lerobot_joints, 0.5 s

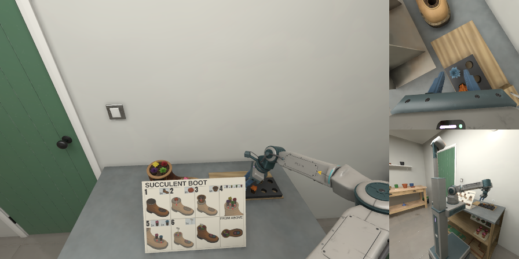R joints 66 74 70 95 126 -54 -54, 596 -140 117, 15 38 -91, 92 -38 -1, 47. Torso joints 591. Base. Camera 13 146 822, 83 -4 -55, -5 -100 0
{"j1.pos": 65.8, "j2.pos": 73.9, "j3.pos": 70.1, "j4.pos": 94.6, "j5.pos": 126.4, "j6.pos": -54.2, "j7.pos": -54.4, "grip.pos": 43, "t1.pos": 591.1, "forward.pos": 0.0, "left.pos": 0.0, "turn_left.pos": 0.0}

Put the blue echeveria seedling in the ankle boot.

{"j1.pos": 65.3, "j2.pos": 75.3, "j3.pos": 68.4, "j4.pos": 94.5, "j5.pos": 125.0, "j6.pos": -52.5, "j7.pos": -54.0, "grip.pos": 43, "t1.pos": 591.1, "forward.pos": -0.1, "left.pos": 0.0, "turn_left.pos": 0.0}
